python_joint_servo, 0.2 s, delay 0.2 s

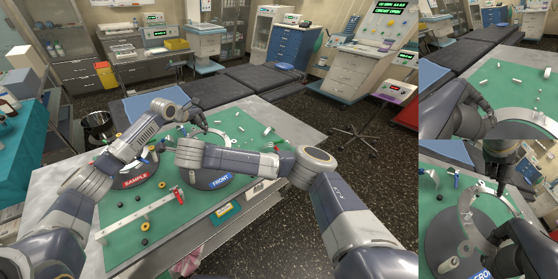R joints 0 76 -82 90 34 -102 92, 493 53 125, 6 -3 -100, 98 -20 6, 0, tips 16 42 122, 22 54 124, 8 49 121, -10 43 56, -22 42 51. L joints 25 66 -60 68 61 -57 34, 671 52 158, 1 -52 -86, -99 9 -6, 0, tips 16 -39 124, 16 -56 126, 7 -45 63, -10 -43 56, -22 -42 51. Torso joints 589. Base. Camera 119 6 605, 73 4 -68, 6 -100 0
right.servo_j([0.007, 1.320, -1.437, 1.574, 0.598, -1.787, 1.599])
right.gripper.move(0.000)
right.move_thumb(0.016, 0.042, 0.122)
right.move_index(0.022, 0.054, 0.124)
right.move_middle(0.008, 0.049, 0.121)
right.move_ring(-0.010, 0.043, 0.056)
right.move_little(-0.022, 0.042, 0.051)
left.servo_j([0.441, 1.158, -1.039, 1.181, 1.071, -0.987, 0.602])
left.gripper.move(0.000)
left.move_thumb(0.016, -0.039, 0.124)
left.move_index(0.016, -0.056, 0.126)
left.move_middle(0.007, -0.045, 0.063)
left.move_ring(-0.010, -0.043, 0.056)
left.move_little(-0.022, -0.042, 0.051)
torso.move(0.589)
base.move(0.000, 0.000, 0.000)

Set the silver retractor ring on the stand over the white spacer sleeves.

right.servo_j([0.029, 1.278, -1.463, 1.591, 0.564, -1.764, 1.617])
right.move_thumb(0.015, 0.061, 0.114)
right.move_index(0.021, 0.042, 0.119)
right.move_middle(0.006, 0.042, 0.117)
right.move_little(-0.021, 0.042, 0.051)
left.servo_j([0.440, 1.122, -1.054, 1.188, 1.040, -0.965, 0.605])
left.move_thumb(0.019, -0.064, 0.112)
left.move_index(0.022, -0.028, 0.112)
left.move_ring(-0.010, -0.042, 0.056)
left.move_little(-0.021, -0.041, 0.051)
